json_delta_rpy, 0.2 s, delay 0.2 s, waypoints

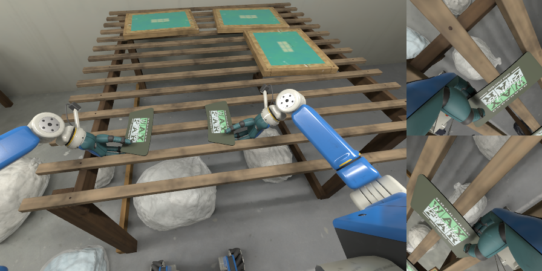R 552 -163 12, 0 98 -21, 5 -21 -98, 20, tips 15 29 124, 21 65 125, 4 64 125. L 550 185 13, 5 -98 -21, -3 -21 98, 21, tips 15 -29 124, 21 -65 126, 4 -64 125. Base. Head -8 50. Camera 129 -10 532, 63 -9 -77, -14 -99 0

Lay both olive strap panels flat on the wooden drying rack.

{"right": {"position": {"x": 4.3, "y": -41.0, "z": 10.0}, "grip": 0.22, "thumb": {"thumb_x": 0.0, "thumb_y": -0.4, "thumb_z": -0.1}, "index": {"index_x": 0.0, "index_y": -0.1, "index_z": 0.0}, "middle": {"middle_x": 0.0, "middle_y": 0.2, "middle_z": 0.0}}, "left": {"position": {"x": -4.3, "y": 41.0, "z": 10.0}, "grip": 0.21, "thumb": {"thumb_x": 0.0, "thumb_y": -0.2, "thumb_z": 0.0}, "index": {"index_x": 0.0, "index_y": 0.6, "index_z": 0.3}, "middle": {"middle_x": 0.0, "middle_y": -0.1, "middle_z": 0.0}}, "base": {"forward": 0.2, "left": 0.1, "turn_left": 0.0}, "head": {"pan": -0.4, "tilt": -0.1}}
